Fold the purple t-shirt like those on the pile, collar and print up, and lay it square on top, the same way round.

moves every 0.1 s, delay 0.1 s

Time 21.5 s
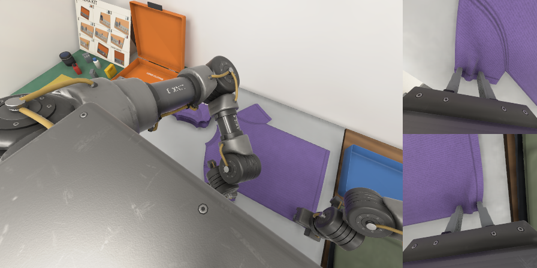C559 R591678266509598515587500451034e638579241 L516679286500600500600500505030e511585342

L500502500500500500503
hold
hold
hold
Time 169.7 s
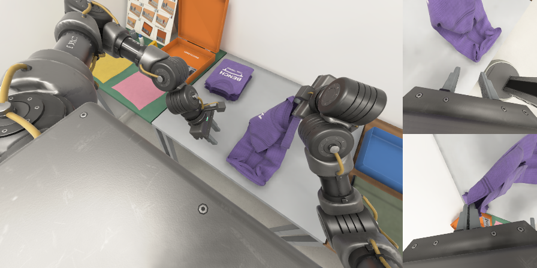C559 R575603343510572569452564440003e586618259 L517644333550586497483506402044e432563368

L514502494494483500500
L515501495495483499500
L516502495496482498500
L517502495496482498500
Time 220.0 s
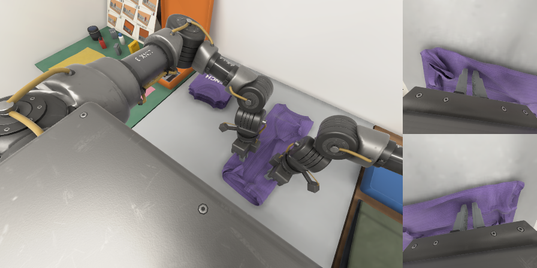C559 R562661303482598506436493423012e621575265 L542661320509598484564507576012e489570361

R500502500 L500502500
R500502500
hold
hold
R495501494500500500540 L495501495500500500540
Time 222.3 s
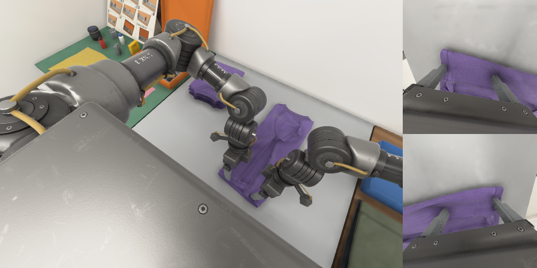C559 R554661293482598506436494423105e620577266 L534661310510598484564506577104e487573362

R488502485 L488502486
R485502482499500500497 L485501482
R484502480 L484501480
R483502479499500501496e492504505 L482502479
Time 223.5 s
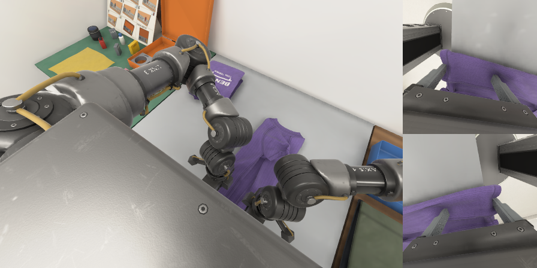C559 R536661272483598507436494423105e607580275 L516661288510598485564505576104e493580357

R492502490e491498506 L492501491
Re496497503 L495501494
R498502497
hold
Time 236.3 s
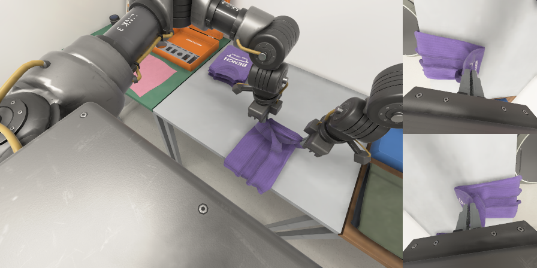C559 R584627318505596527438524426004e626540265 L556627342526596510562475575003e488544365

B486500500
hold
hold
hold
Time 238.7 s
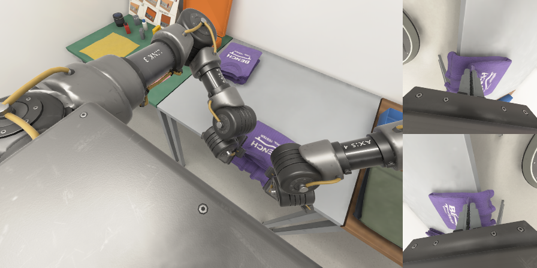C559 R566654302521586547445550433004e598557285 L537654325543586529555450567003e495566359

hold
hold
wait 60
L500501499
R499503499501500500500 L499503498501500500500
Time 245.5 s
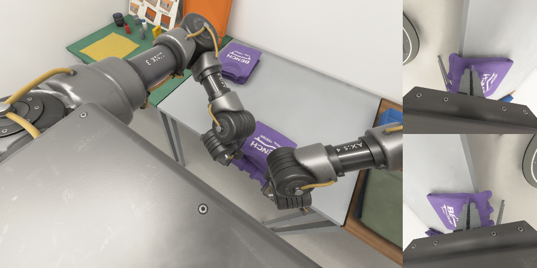C559 R564656301521585548446551434004e594560286 L536656324543585531554448566003e497569358

R497507497 L497507498
R498505498 L498505498
hold
hold
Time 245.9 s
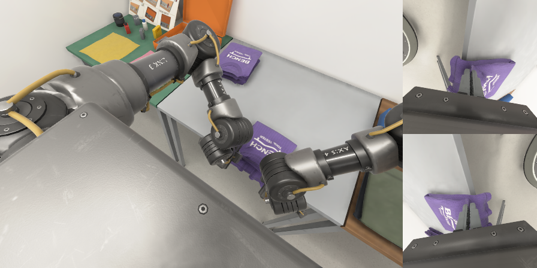C559 R564658300522584549446552434004e592562287 L536658323544584532554447565003e497571357

hold
R500500499501500500536 L499500500500500500536
R498501497 L498501497e506499497
R496503494 L496503495e513496493
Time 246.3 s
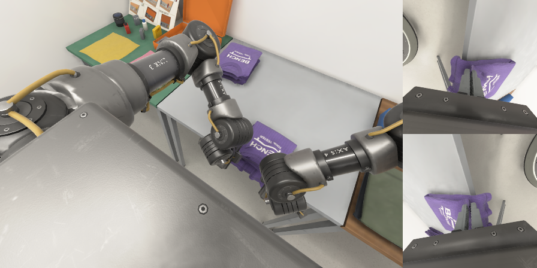C559 R564658300522584550446553435022e592563287 L535658323544584532554447565009e498571356

R495502493 L496503493e517496491
R495501493 L496501493e519494490
R495497494e483494507 L495496493e524489486
R495493494e478487509 L494492494e528484483
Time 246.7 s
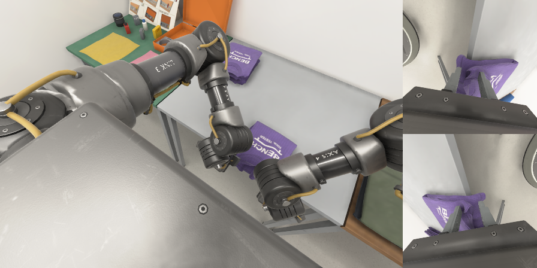C559 R561659297522584550446553435040e587563289 L533659320544584532554447565039e506569352

R496488494e477480509 L495488495e532478480
R497487495e482482507 L497487496e530475479
R498491497e489489504 L499491498e520481484
Re496496501 Le508493493
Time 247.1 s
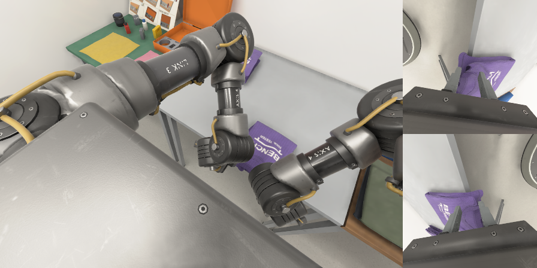C559 R560654295522584550446553435040e580557292 L532654319545584532554447565039e517560345

hold
hold
R500499500
hold
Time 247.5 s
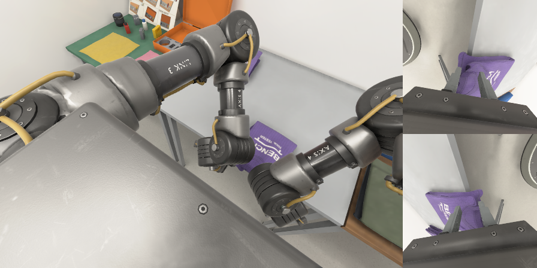C559 R560654295522584550446553435040e579556291 L532654319544584532554447565039e517560345

hold
L500499500
R500495500e501496500 L500495500e501494498
R500487500e501488500 L500487500e501486498
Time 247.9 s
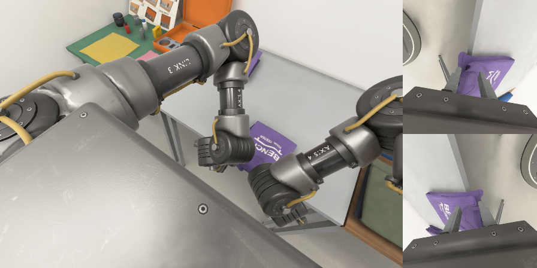C559 R560654295522584550446553435040e579556291 L532654319544584532554447565039e517559345

R500478500e500479500 L500478499e503479498
R500476500e499476500 L499475499e503476497
R499477500e499477500 L499477499e503477498
R500479500e500479500 L500479500e501479499
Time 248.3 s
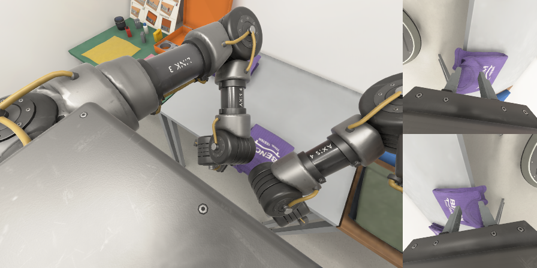C559 R560652295522584550446553435040e579554292 L532652319544584532554447565039e518558344

R500481500e500482500 L500481500e500482500
R500482500e500483500 L500483500e500483500
R500486500e500486500 L500486500e498486501
R500491500e501491499 L500491500e496492503
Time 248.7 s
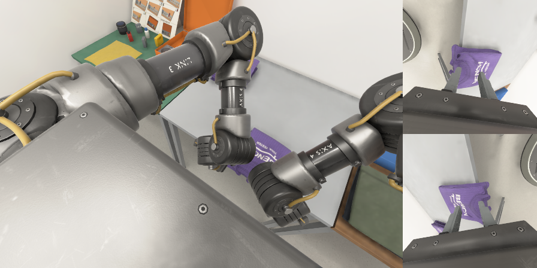C559 R560652295522584550446553435040e579555292 L532652319544584532554447565039e518558344

L500497500e496497502
Le498500501
hold
hold
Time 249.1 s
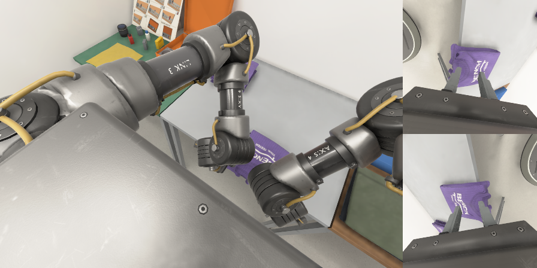C559 R560654295522584550446553435040e580557291 L532654318544584532554447565039e517560345

hold
B497500500
B486500500
B471500500
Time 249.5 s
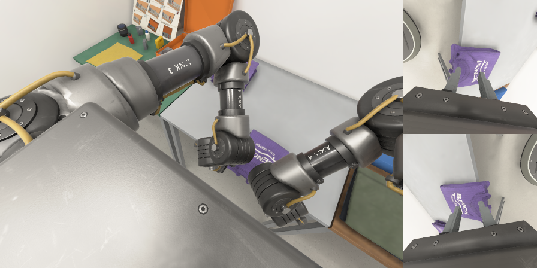C559 R560654295522584549446552434040e579556290 L532654318544584531554447566039e516560343

R498498496500500499500 B457500500
B448500499
R497498496 B445500499
B451500499
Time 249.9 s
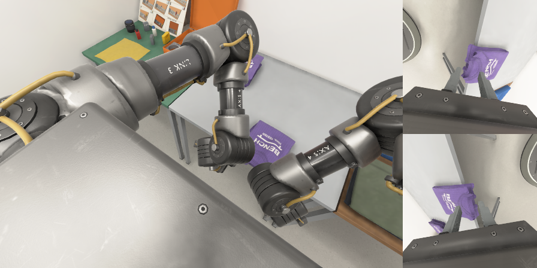C559 R561654296523584549446553435040e580556293 L532654319544584532554447565039e518560346

B460500500
B475500500
hold
hold
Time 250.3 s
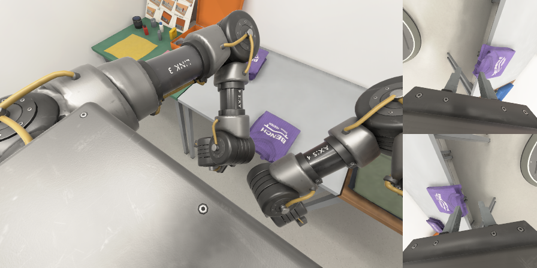C559 R561654296523584550446553435040e580557293 L532654319545584532554446565039e518560346

hold
hold
hold
hold
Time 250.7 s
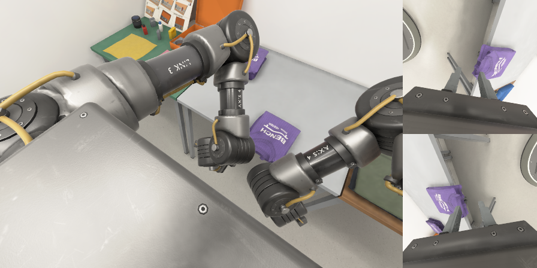C559 R560654295522584549446553434040e579556291 L532654318544584532554447565039e517560345

hold
hold
R504503506502498502540 L504504504498501498540
R507505511504496504540 L507507507496503496540
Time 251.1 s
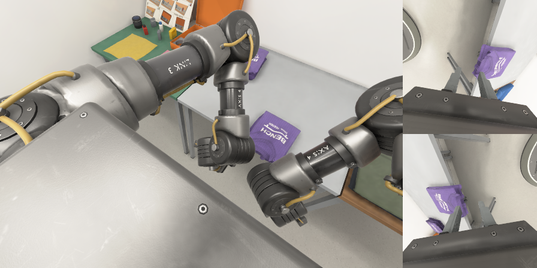C559 R560654296521584550446553434040e581557291 L532655319545584531554447565039e514561347

R509507514504495505540 L509508510495504495540
R508507515505495504540 L509506514496504494540
R508507513505495504539e550507476 L510504514497504493537
R508507511505495504500e550506473 L510504514498504493500
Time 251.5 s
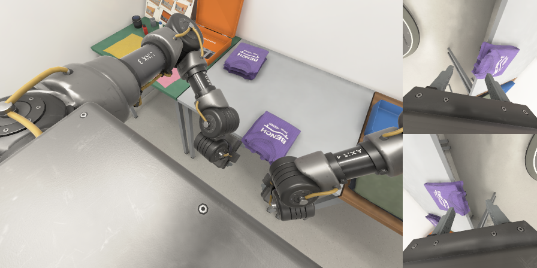C559 R564658301513581556447554434086e601560283 L536658323552582524553447566088e478573364

R509506511506495504500e553508466 L510503513498504493500
R510507513507495504500e555516457 L511505514498504492500
R511508515508495504500e550520455 L512507516499505490500
R512508517508494504500e539520459 L512509517499505490500
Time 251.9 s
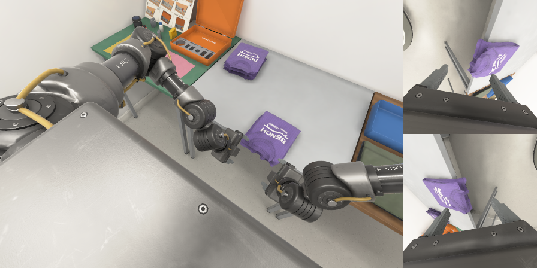C559 R568661307506577564449557436096e620566269 L540661329561577519552444564096e456582365

R511509518510493503500e527527464 L512510518500505489500
R512512520513492501500e519537465 L513513519502506487500
R512517517515493498500e509548467 L511518517506505486500
R508518512516495495500e498554472 L507519511510503486500
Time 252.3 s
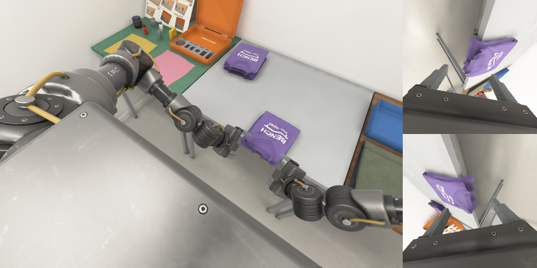C559 R573666314499566575454566441096e628579255 L545666336573566516547434559096e448590362

R503519505516497492500e488558476 L503519505512501487500
R500517501515498489500e482558477 L500517501514500488500
R499514500515499488500e477555478 L499514500515499489500
R499511500515501489500e475551478 L499512499515498489500
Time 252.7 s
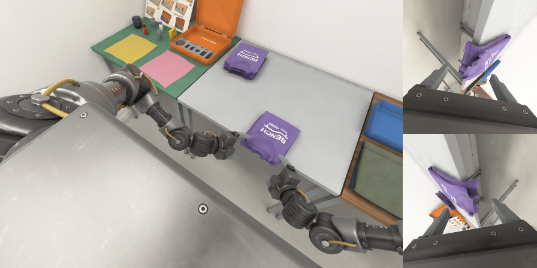C559 R574673316504550587466582454096e623600246 L546673338583550526535418545096e446605354

R498510499515501489500e473548478 L499511499515497489500
R498510499514502489500e471545477 L499510499515497489500
R498509500514502489500e469540478 L499509499514497490500
R498508499514503489500e467537478 L499508499514496490500
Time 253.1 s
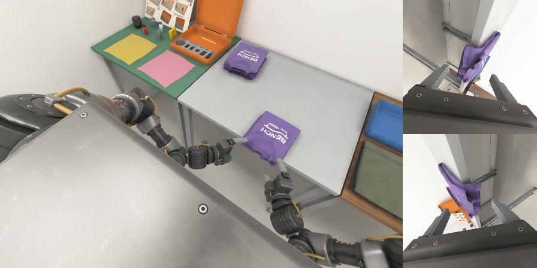C559 R574677316512531594479594472096e612618237 L545677338588531537521406528096e447618343

R498507499514503489500e465534479 L500507499514496490500
R498507499513504489500e462533480 L500507499515495490500e505531461
R499507499513504489500e460530481 L500507499514495490500e502530458
R499506499512504490500e460526484 L498507498512495491500e502527458
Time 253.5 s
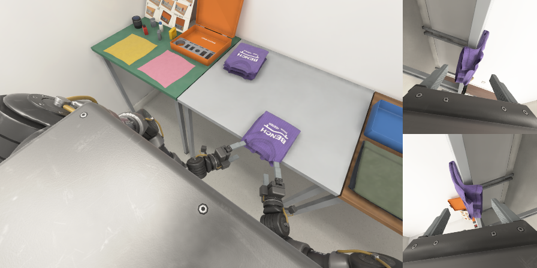C559 R574680316520511597493599491096e598631229 L545680337588511546507401509096e449629328

R499505499510504492500e462521487 L499505499510495493500e504522463
R499504499508504494500e468515491 L499504499508496494500e505516469
R500503499505503497500e478509495 L500503500505497496500e504510480
hold
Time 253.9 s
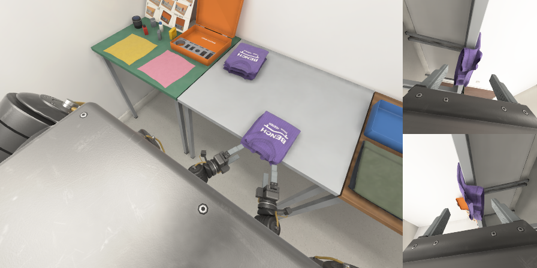C559 R574681315525497597502600502096e585637225 L545681337586497551498400498096e451636316

L500500500
hold
hold
R508500512500500499500e499499501 L509501511e503500500
R517501523e497499503 L517502523500501500500e509499501
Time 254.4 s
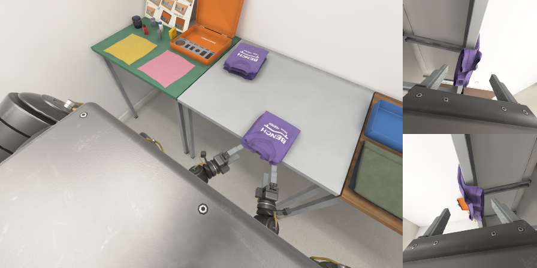C559 R574681316526497597502600503096e584637225 L545681337585497552498400498096e451637315

R521502529500500500500e496499507 L522502530
R521503528 L521502529
R517501523 L518501523
R513499518 L513500517
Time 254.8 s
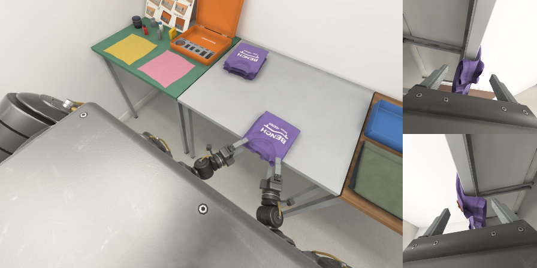C559 R582682326526496596502600503096e582637229 L553682348586497551498400498096e458636316

R507497510 L507496510
R503494504 L502494504
R499492498 L498492498
R496491494 L496491494
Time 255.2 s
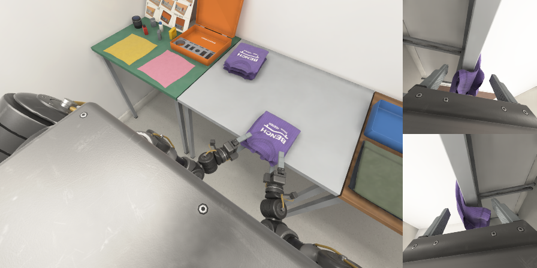C559 R584681330526497596502600503096e585636230 L556681352586497551498400498096e458635318

R494490490 L494490491
R492490489 L492490490
R491490488e509501487 L492489488
R492489489e507502484 L491489489
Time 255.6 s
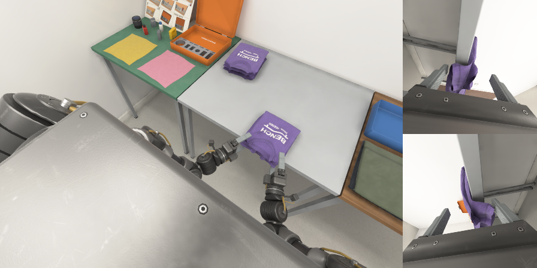C559 R582677327526497597502600503096e589635227 L553677348586497551498400498096e453634321

R494487491e508502484 L494487491
R495485494e509499489 L495486494
R498486497e508498493 L499486497
R501488500e507498495 L500488501
